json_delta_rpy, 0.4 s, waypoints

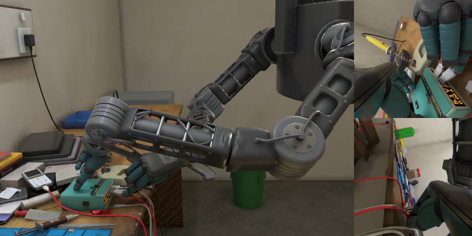R 587 208 787, 78 -15 -61, 47 78 42, 0, tips 15 40 125, 17 50 125, 6 44 66, -10 42 59. L 687 173 817, 55 -18 -82, 24 97 -5, 55, tips 14 -12 125, 21 -82 126, 4 -82 125, -12 -82 122. Camera 598 1006 1133, -16 -96 -22, -98 17 -3

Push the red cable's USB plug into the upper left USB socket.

{"right": {"position": {"x": 0.8, "y": -0.8, "z": -1.8}, "rotation": {"roll": 0.0, "pitch": 0.0, "yaw": -0.1}, "thumb": {"thumb_x": 0.1, "thumb_y": 11.4, "thumb_z": -3.2}, "index": {"index_x": 1.3, "index_y": -9.7, "index_z": -3.6}, "middle": {"middle_x": 0.0, "middle_y": 0.0, "middle_z": -2.0}, "ring": {"ring_x": 0.0, "ring_y": -0.1, "ring_z": -1.3}}, "left": {"position": {"x": -10.3, "y": 1.1, "z": -37.3}, "rotation": {"roll": 3.4, "pitch": 1.8, "yaw": -0.4}, "grip": 0.42, "thumb": {"thumb_x": 6.8, "thumb_y": -2.6, "thumb_z": -0.5}, "index": {"index_x": 9.0, "index_y": 5.0, "index_z": 0.0}, "middle": {"middle_x": 0.0, "middle_y": 0.4, "middle_z": 0.0}, "ring": {"ring_x": 0.0, "ring_y": 0.2, "ring_z": 0.0}}}
